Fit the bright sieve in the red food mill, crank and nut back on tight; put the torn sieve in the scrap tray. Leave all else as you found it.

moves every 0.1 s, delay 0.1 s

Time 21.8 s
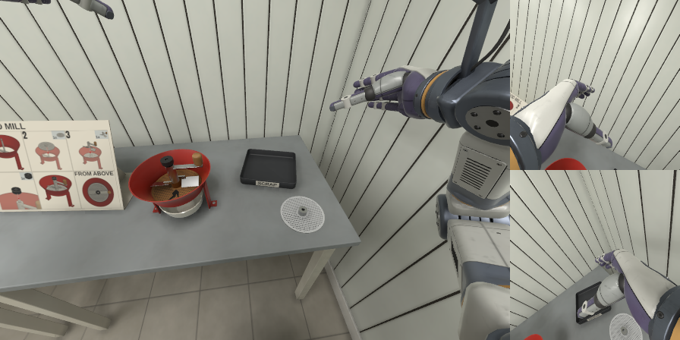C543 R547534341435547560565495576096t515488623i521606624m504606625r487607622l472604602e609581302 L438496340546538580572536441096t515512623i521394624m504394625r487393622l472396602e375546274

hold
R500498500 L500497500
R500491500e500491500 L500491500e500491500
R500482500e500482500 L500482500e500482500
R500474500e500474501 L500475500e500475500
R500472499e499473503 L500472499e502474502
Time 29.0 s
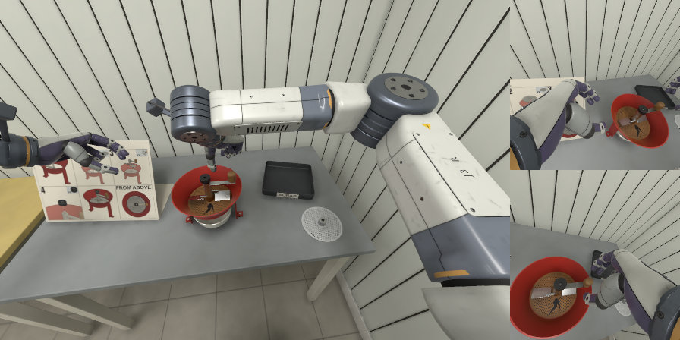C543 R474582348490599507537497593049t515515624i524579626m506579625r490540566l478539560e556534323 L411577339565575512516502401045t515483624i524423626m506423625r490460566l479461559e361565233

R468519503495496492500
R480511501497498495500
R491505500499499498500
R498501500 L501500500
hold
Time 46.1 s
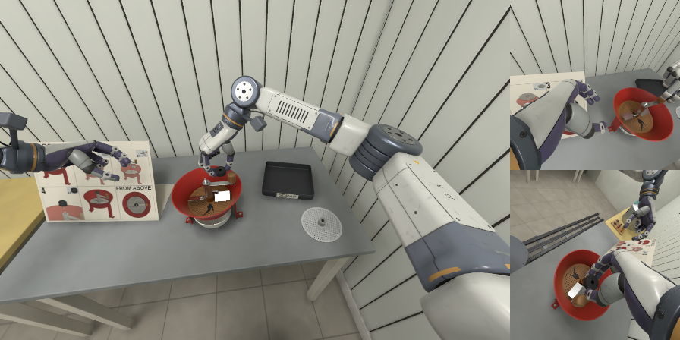C543 R476590348501600500407501463027t515524624i524565626m506565626r490542556l478542551e568557325 L410581339564576508513500401045t515483624i524423626m506423625r490460566l479461559e361566234

R526507494499520500500e540501489
R525508494500520500500e538500488
R525508494500520500500
R526508494500519500500
R526507494500519500500
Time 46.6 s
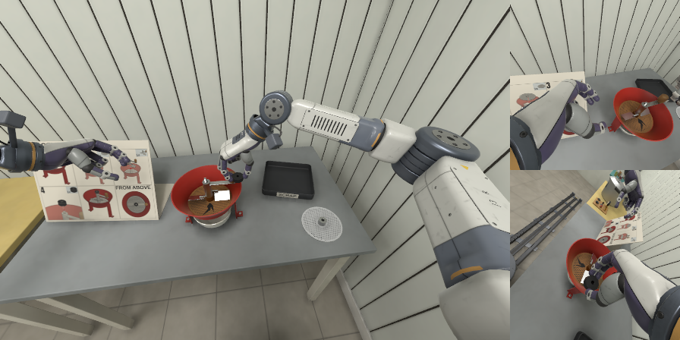C543 R488593345500600500400500496027t514523624i524565625m506564626r490543556l478542551e587556320 L410580339564576508513500401045t515483624i524423626m506423625r490460566l479461559e361566234

R526508494500520500500
R525508494500520500500
R525509494500520500500
R524514494500520500500
R521520495500520500500 L501500500
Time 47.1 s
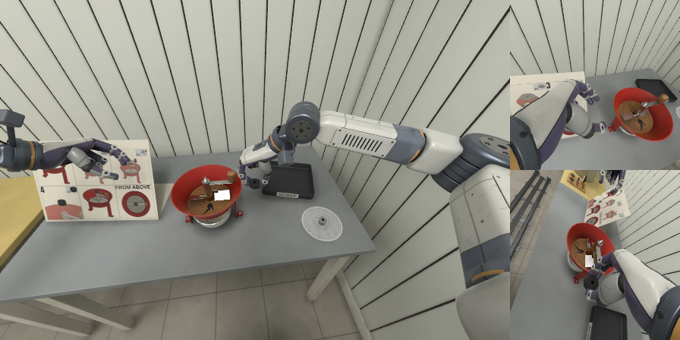C543 R501597342500600500405500530027t514523624i524565625m506564626r490543556l478542551e602555312 L410580339564576508513500401045t515483624i524423626m506423625r490460566l479461559e361566234

R517531496499519500500 L508500502
R512541497499519499500e508513493 L518500505
R507550499500518499500e504519496 L531500510
R504555500501517500500e498525498 L542500513
R502558500500516500500e495531499 L549502514
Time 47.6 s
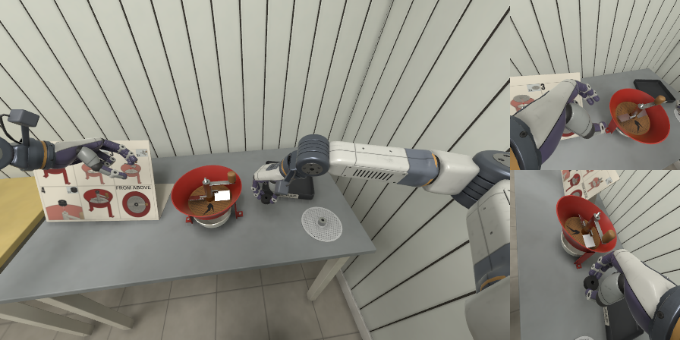C543 R509613341500600500419500559027t514523624i524565625m506564626r490543556l478542551e609562307 L416581341564576508513500401045t515483624i524423626m506423625r490460566l479461559e362568238

R500557500500515500500e492532500 L552505514
R500554500500514500500 L551513513
R500549499501513500500 L548523512
R500536500501510500500 L539532509
R499526499501506500500 L532535505
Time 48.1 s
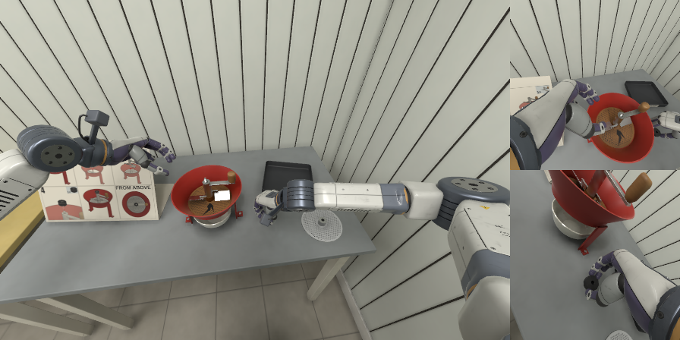C543 R509640340500600499437500577027t514523624i524565625m506564626r490543556l478542551e606577306 L440585348564577508513500401046t515483624i524423626m506423625r490460566l479461559e368577254

R500516500 L521530502
R500512500500501500500 L513522501
L506512501
R500503500
hold
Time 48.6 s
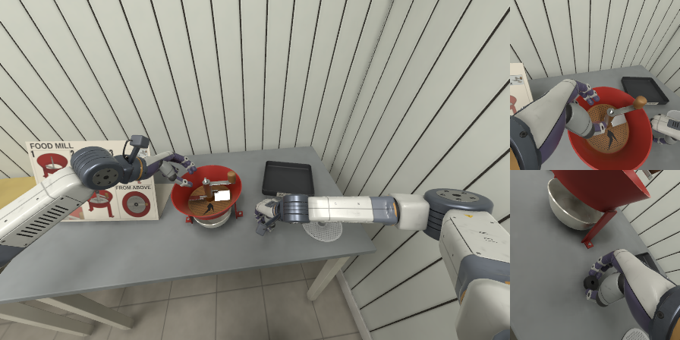C543 R509649340500600500441500581027t514523624i524565625m506564626r490543556l478542551e604583305 L451598350564576508513500401046t515483624i524423626m506423625r490460566l479461559e372584259

hold
hold
R500500500t501508498i499496499m500496498 L505506500500497500500t500496500i500502500m500502500
Rt501500500i500499500m500499500 L511514500500495500500t501485498i499507499m500507498r500499498l500500498
Rt500498500i500502500m500502500 L518521500500494500500t500495499i500503499m500503499r500499500l501500500
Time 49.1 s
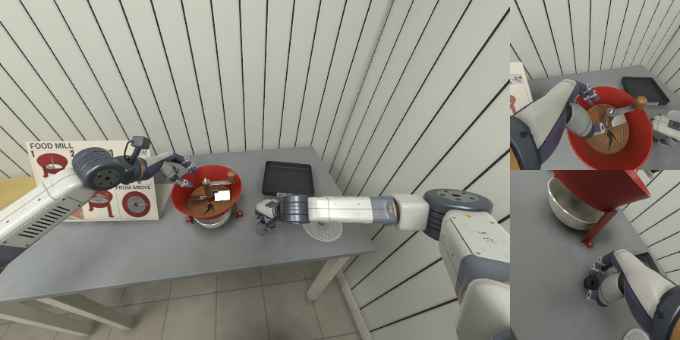C543 R509649340500600500441500581027t514523624i524565626m506564626r490543556l478542551e604583305 L451599350564576509514500401045t515483624i524423626m506423625r490460566l479461559e372584259

Rt500496500i500504500m500505500 L520524501500494500500t501485497i499509499m500508498r500500498l500500499
Rt500491500i500513500m500514500r500499502l500499501 L519522502t499506501i500499501m500499501r500500501l500500501e510513507
Rt500490500i500514500m500514500r500498506l501498505 L515518502
Rt500496500i500509500r500499504l501499504 L508509502
Rm500503500r500499503l501498504
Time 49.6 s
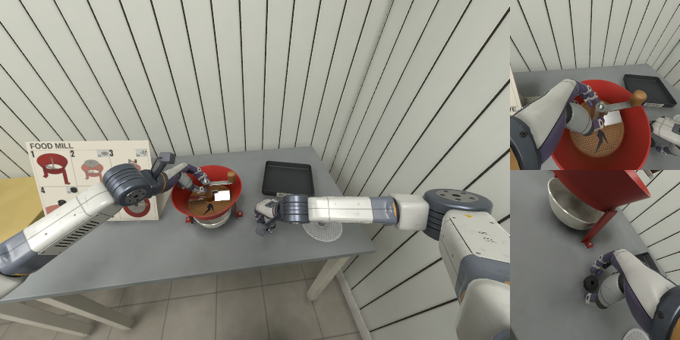C543 R509649340500600500441500581048t514514625i524576626m506577626r490541558l478540552e604583305 L459609351563576514521500402033t515476624i523428626m506428625r490460565l479461559e377591262

Rt501502500r500499505l500499504 L500501500
hold
Rr500500504l500501503
R500495500t500504499i500498499m500498499l501500502 Lt500494500i500506500m500505500
R500486500t500510499i500495499m500495499r500500499l501500500
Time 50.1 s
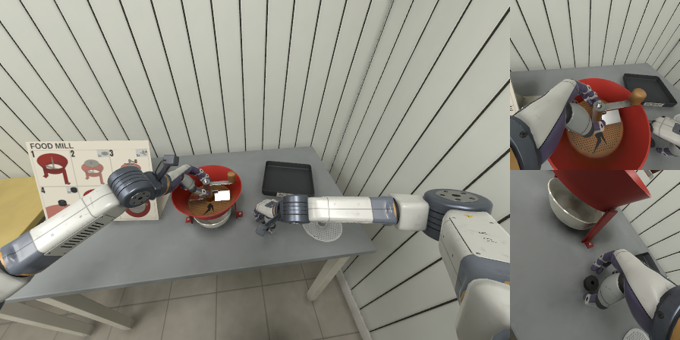C543 R509649340500600500441500581051t515514625i524579626m506580626r490540565l478539558e604583305 L460610351563576514521500402038t515479624i523427626m506427625r490459566l479461559e377592262

R500472501500502501500t500504500i500498500m500497500r500500501l501500500e504485503 Li500507500m500505500
R501459502499504503500t500498500m501500500e506479503 Lt500496500i500507500m500505500
R502454504499509505500m500501500r500500501l500500501e506480502 Lt500496500i500506499m500505500
R503458506498513507500t500497500i500501500m500501500 Lt500496500i500507499m500505500
R503462507497516509500 Lt500496500i500501499m500505500
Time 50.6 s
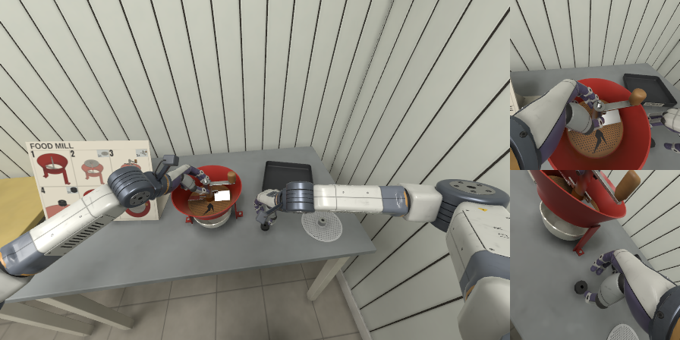C543 R509635341497600499446499584045t515517624i524577625m506577625r490540566l479539559e606576306 L460610351563576514521500402022t515472624i524436626m506435625r490459566l479461559e377592262

R503466508497517510500 Lt500499500i500501500m501500500
R503466508497518510500 Lt501489497i499506498m500504498r500500499l500500499
R503467507497518510500 Lt502479493i498512497m500509496r500500497l500500497
R503467507497518510500 Lt503472489i498516494m499513494l501500497
R504467507497518510500e503490500 Lr500500497
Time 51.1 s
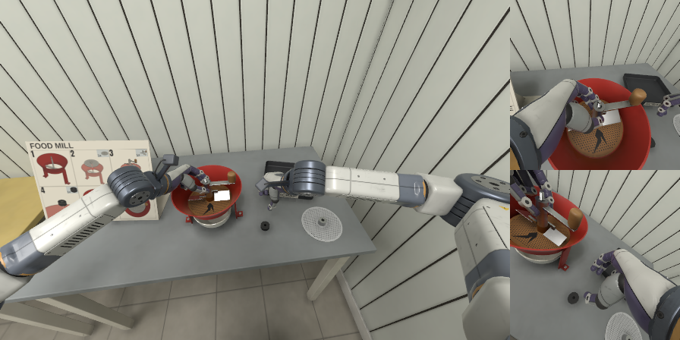C543 R510617345480598498473496596046t515516624i524577625m506577625r490540566l479539560e609572305 L460610351563576514521500402018t515470624i524437626m506437625r490459565l478461558e377592262

R503467507497517510500e502489501 Lt503473489i497516494m499514494r500500497l501499498
R503468507497516510500 Ll501499498
R502474506498514508500 Lr500500497l500500498
R502480505499511506500 Ll500500498
R501489502499506503500 Lt504473490r500499497l500500498
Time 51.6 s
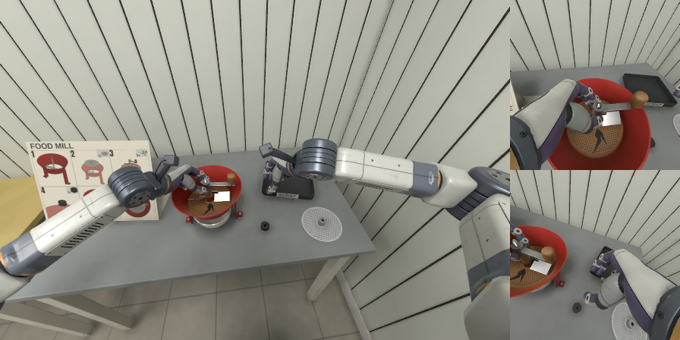C543 R511602348464593501502499600046t515516624i524578625m506577625r490540566l479539560e610568305 L460610351563576514521500402016t514469624i524438625m506437625r490460560l479460555e377592262

R500495501
Lr500499498l500499498
hold
Lr499499499
L500498500
L500490500
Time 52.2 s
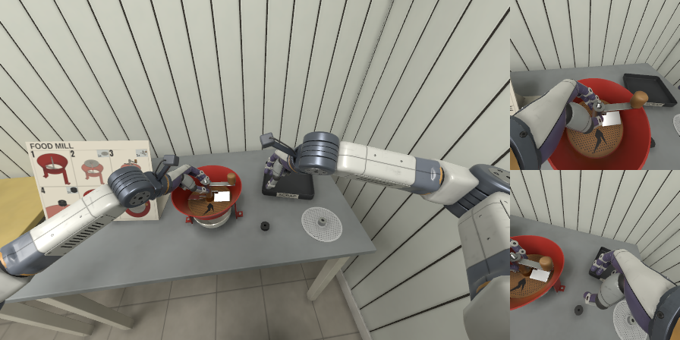C543 R511599349461592503507500600046t515516624i524578625m506577625r490540566l479539560e609568306 L460610351563576514521500402016t514469624i524438625m506437625r490458557l478459551e377592262

L500480500t505473489r500499499l500499499
L500467500
L499461500
L499456500
L499457499
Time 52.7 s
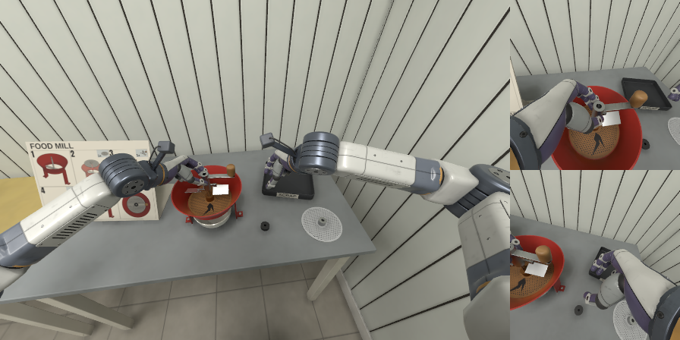C543 R511599349461592503507500600046t515516624i524578625m506577625r490540566l479539560e609568306 L460600351563576514521500402016t515469624i524438626m506437625r490457556l478458550e377588265

L497457499
R499500500 L491460498
R492498500 L475473494
R483497500 L457486490
R469494500 L444496488e472483456
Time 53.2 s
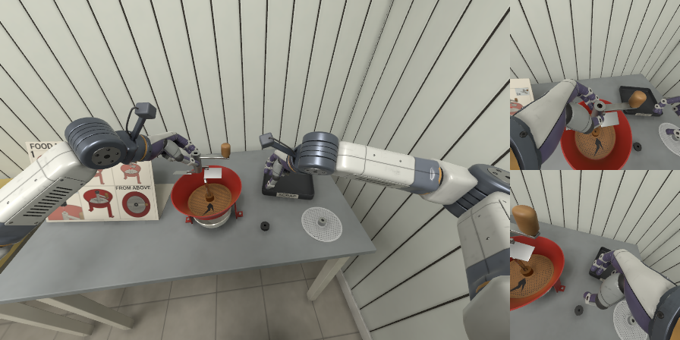C543 R510599349461592503507500600046t515516624i524578625m506577625r490540566l479539560e608568306 L456581350563577514521500402016t516469624i523438626m506438625r490457556l478458550e375580267

R458492501 L440500487
R450491502e454497528 L440501487
R448494502e450495526 L442502487
R448502502e450498522 L444501488
R450512502 L448501488
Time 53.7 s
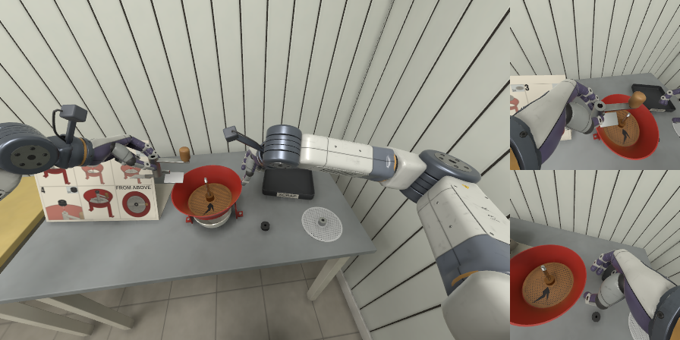C543 R491595350461592502507500600046t515516624i524578625m506577625r490540566l479539560e590567318 L428580343563577514521500402016t516469624i523438626m506438625r490457556l478458550e364572245

R455521502 L459501490
R464525502 L472500494t502473489m500512495
R475523501 L486500497
R484518501
R492509500
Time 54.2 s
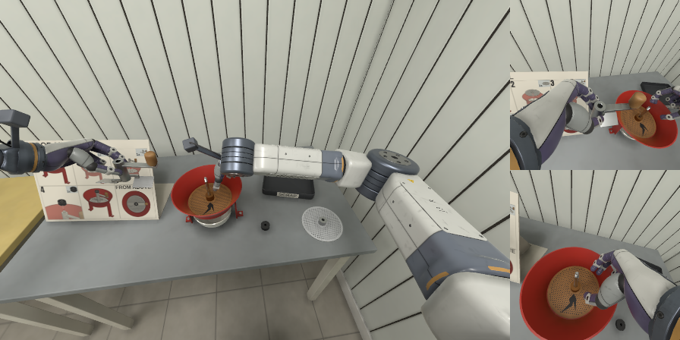C543 R470604350462592502507500600046t515516624i524578625m506577625r490540566l479539560e570571323 L410580339563576514521500402017t515469624i523438626m507437625r490457556l478458550e361565232

L501499500
R500500500
hold
hold
R497508500t500503500i500498500m500499500
